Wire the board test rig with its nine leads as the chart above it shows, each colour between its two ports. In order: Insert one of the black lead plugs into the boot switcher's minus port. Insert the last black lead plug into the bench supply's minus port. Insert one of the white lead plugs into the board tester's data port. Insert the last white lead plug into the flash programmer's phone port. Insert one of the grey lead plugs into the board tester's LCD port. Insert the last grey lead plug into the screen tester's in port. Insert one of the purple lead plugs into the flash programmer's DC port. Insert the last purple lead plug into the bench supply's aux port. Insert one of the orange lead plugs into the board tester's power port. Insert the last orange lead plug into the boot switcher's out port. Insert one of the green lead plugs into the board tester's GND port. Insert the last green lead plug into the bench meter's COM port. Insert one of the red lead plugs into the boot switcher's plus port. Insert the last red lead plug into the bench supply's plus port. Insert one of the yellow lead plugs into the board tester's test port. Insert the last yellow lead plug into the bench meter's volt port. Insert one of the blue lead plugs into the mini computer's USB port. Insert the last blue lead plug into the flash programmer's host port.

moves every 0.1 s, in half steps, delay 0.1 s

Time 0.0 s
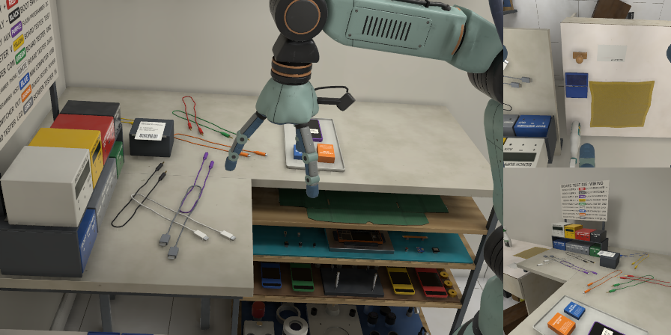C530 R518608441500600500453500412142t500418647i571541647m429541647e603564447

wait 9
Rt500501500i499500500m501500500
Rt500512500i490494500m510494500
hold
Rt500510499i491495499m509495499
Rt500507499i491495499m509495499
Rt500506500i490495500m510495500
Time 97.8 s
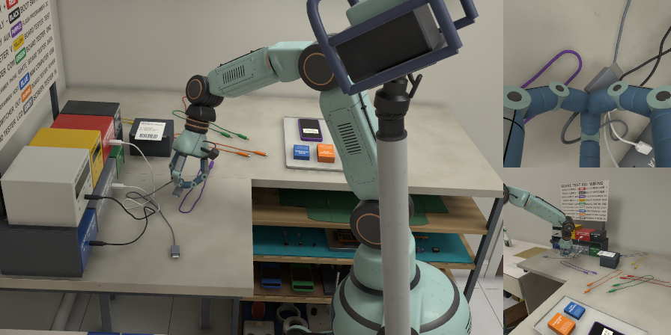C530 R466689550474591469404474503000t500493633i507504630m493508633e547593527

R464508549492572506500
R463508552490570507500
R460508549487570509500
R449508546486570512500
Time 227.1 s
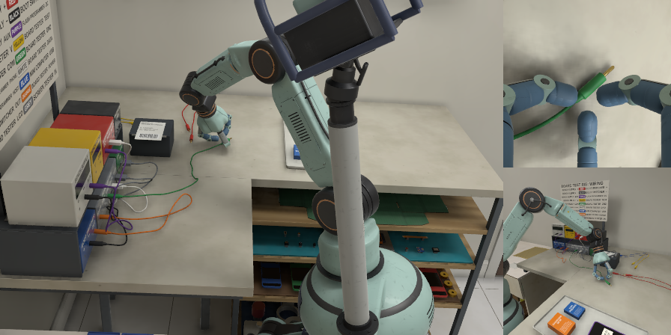C530 R492700635532584544595472485020t500482633i516509633m485509632e521602553

R504522503
R504518503
hold
Rt500498501m498499501
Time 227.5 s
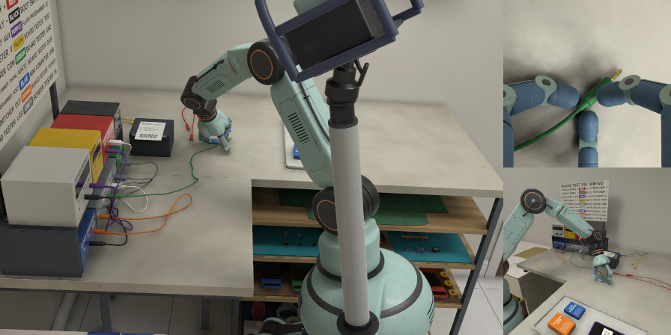C530 R492702636530584545595474485019t500483632i516509633m486510632e521602553

hold
Rt500503502i496498500m502496501
Rt500504501m502497501
Ri496498500m503496501
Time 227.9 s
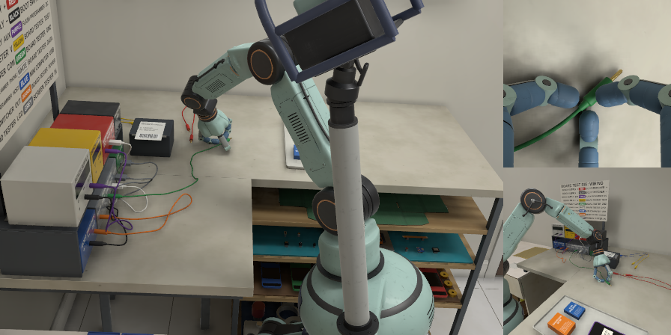C530 R492702636530584544595474485014t500485632i513508633m488509632e521602553

Rt500504500i495498500m503496500
Rt500504501i499500500m503496500
Rm503496500
Rt500504500i500501500m499499500
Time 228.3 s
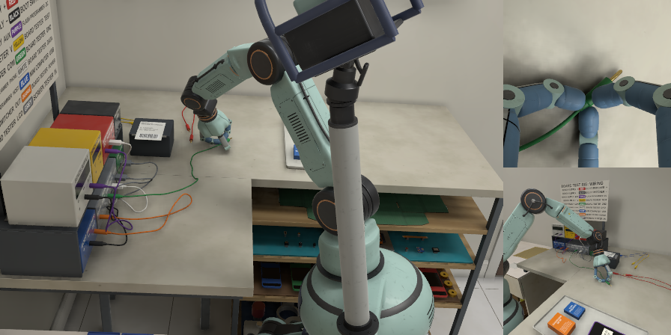C530 R492702636531584545595473485008t500490632i513506632m491507633e521602553

Rt500504500
Rt500501499i497499499m501497499
Rt500502498i495497497m504495497
hold
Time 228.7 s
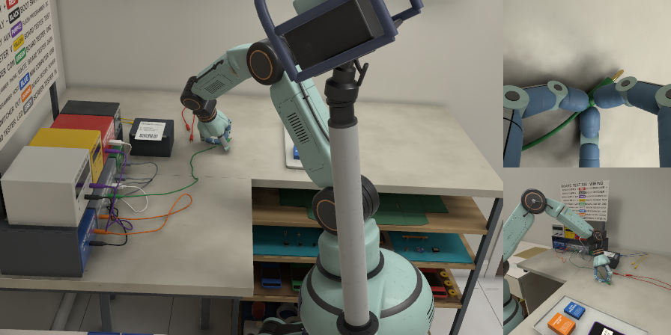C530 R492703636531584544595473485007t500492632i513507632m491508632e521602553

hold
Ri497499500
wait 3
Ri499500501m504495497
hold
R504512503
R504506503
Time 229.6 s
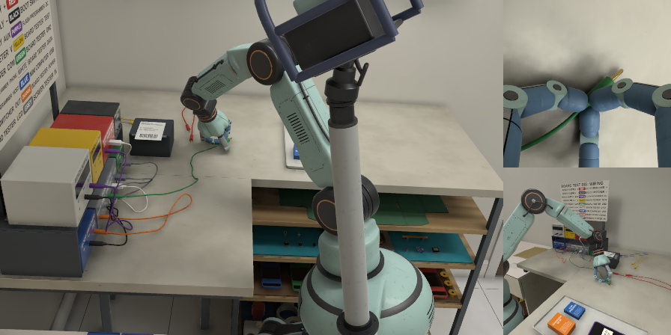C530 R492703636531584544595473485005t500492632i510506630m491508632e521602553

R504500503
R501490502
R500480500t500504497i499499501m505494496
R500470500i496498498m506495496
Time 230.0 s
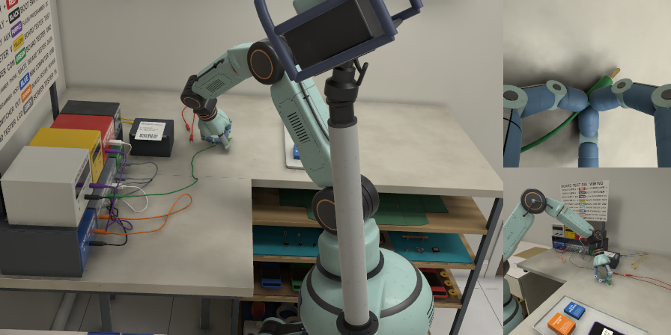C530 R492700636532584544595472485005t500491632i510506631m491507632e522601553

R500464500t500505497i495497497m507495495
R500460500t500506496i494497496m507494494
R500464500t500507496m508494494
R500480500i496498497m509493493
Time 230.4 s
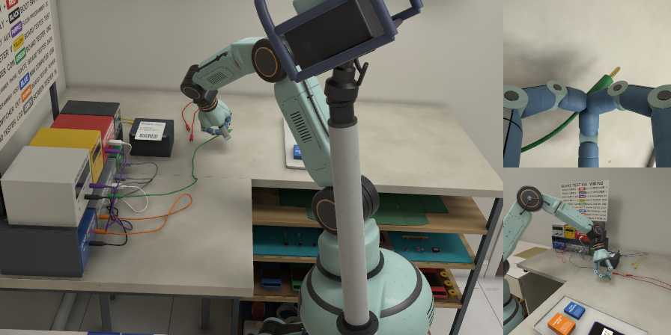C530 R492692636532584545595472485002t500492632i506504629m492507632e524599550

hold
hold
hold
R500496500
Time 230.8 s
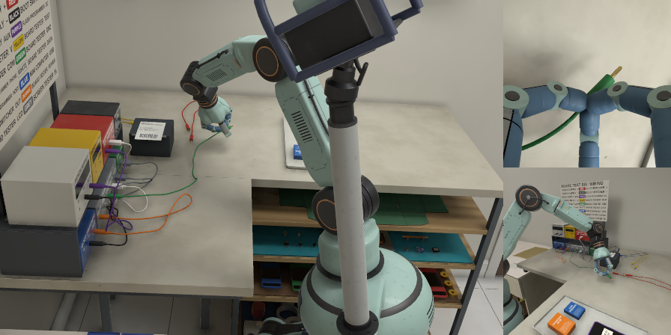C530 R492692636532584545595472485001t500492632i506504629m492507633e524599550

R498478496498496501500
R496460488496492500500
R489460461489482501500
R479468430485472501500
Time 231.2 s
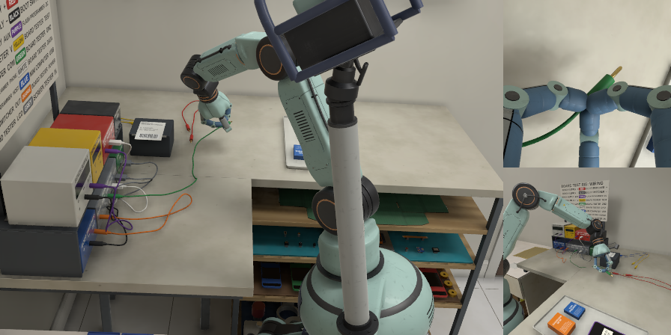C530 R491685632528586543596472493001t500492632i506504629m492507633e527596546

R476472416482466500500t500507495i495497497
R472476413482460500500t500508494i494496496m510492491
R472478413481456503500t500509493i493496495m511491490
R473478411482452504500i493495495m512491490
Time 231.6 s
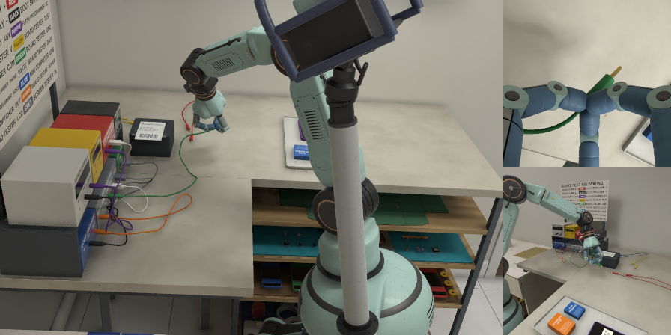C530 R485680613515591539593474525001t500492632i506504629m492507633e536589535

R474478412482450504500
R473476411483448506500
R474478412486446507500
R474478412488444508500
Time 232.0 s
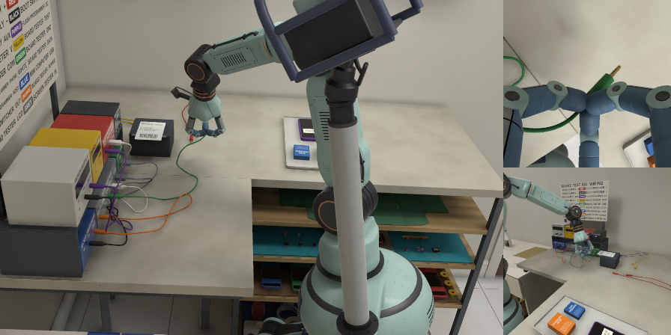C530 R478675593498595531577482561001t500492632i506504629m492507633e546585525

R473478411491442509500
R474478412494442510500
R474478412497442513500
R473478411498442514500
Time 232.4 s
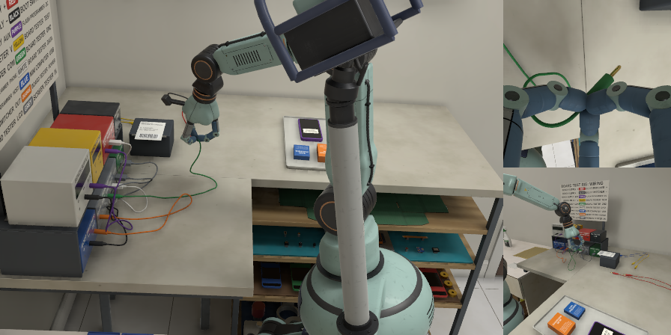C530 R472670573479595523544488589001t500492632i506504629m492507633e558583519

R474478412500444513500
R473480415504444513500
R473480411506446517500
R473478411509450518500
